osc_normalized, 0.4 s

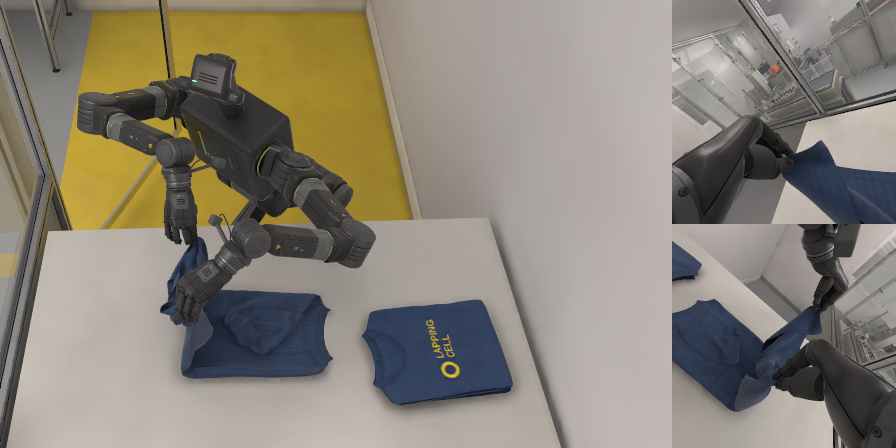R 417 209 1051, 4 5 -100, 64 76 7, 0, tips 15 46 125, 23 51 126, 7 45 124, -13 47 122, -28 49 109. L 585 377 1097, 37 -7 -93, -91 16 -38, 0, tips 14 -39 126, 21 -54 127, 1 -53 127, -13 -47 122, -28 -49 109. Base. Camera 1131 1128 2465, -54 -37 -76, -63 77 8

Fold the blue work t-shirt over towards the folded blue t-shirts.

[0.031, -0.053, -0.003, -0.003, 0.001, -0.045, 1.00, 0.000, 0.000, 0.000, 0.000, 0.000, 0.000, 0.000, 0.000, 0.000, 0.000, 0.000, 0.000, 0.000, 0.000, 0.000, 0.059, -0.085, -0.004, -0.001, 0.004, -0.037, 1.00, 0.000, 0.000, 0.000, 0.000, 0.000, 0.000, 0.000, 0.000, 0.000, 0.000, 0.000, 0.000, 0.000, 0.000, 0.000, 0.006, -0.011, 0.042]
